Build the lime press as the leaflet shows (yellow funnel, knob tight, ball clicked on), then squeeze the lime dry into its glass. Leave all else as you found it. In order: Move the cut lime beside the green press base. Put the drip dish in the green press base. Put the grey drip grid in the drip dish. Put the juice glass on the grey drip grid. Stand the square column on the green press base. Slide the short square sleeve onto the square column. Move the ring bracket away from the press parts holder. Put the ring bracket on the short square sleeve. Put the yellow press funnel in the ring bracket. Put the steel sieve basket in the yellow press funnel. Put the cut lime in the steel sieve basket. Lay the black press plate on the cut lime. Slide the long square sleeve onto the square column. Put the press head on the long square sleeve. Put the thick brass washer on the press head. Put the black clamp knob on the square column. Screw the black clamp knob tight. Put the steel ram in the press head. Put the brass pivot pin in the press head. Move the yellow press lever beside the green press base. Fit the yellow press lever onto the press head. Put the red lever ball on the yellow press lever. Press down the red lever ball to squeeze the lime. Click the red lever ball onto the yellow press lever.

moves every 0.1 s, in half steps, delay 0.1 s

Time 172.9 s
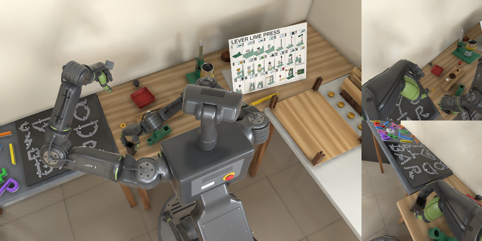C556 R435808428487596476413500549034t515521624i524570625m506570625r490540566l478539559e523766477 L426723448525597504516500401035t516479625i521428625m505428625r487428622l473425609e388733382

Rt500504500i500495500m500495500
Rt500504500i500495500m500495500
Rt500499500i500499500m500497500
Rt501507499i500496499m500496499r500500499
R502498500t501516496i499493498m500494497r500500497l501500498
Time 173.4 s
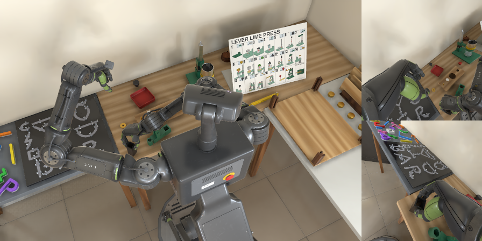C556 R435808428487596476413500550028t515523624i524565626m506566626r490540566l478539559e523766477 L426723448525597504516500401035t516479625i521428625m505428625r487428622l473425609e388733382

Rt502523494i499490497m500491496
R502492500r500500497l501500497e498492500
R502470500t502522494i498488497m499489496r500500497e495474503
R507446503r500500497l500500498e497466507
